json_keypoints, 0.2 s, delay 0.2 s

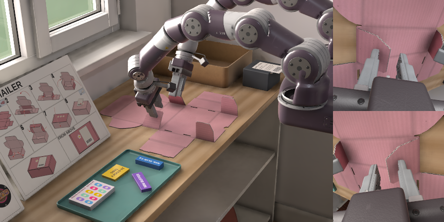R 582 -91 58, 4 50 -87, 0 -87 -50, 32. L 585 54 57, 2 -50 -87, -3 -87 50, 32. Base. Camera -238 1553 877, 42 -80 -44, -89 -45 -2
{"right": {"points": [577.4, -150.9, 161.5, 582.1, -68.5, 70.5, 582.3, -113.8, 44.5]}, "left": {"points": [583.0, 113.7, 161.2, 584.7, 31.2, 70.2, 586.3, 76.1, 44.4]}, "base": [0.0, 0.0, 0.000]}

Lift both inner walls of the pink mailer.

{"right": {"points": [567.1, -187.2, 200.2, 570.6, -115.0, 101.0, 570.5, -162.7, 79.9]}, "left": {"points": [574.8, 149.5, 200.1, 575.1, 77.9, 100.4, 576.3, 125.4, 79.7]}, "base": [-0.1, 0.0, 0.000]}
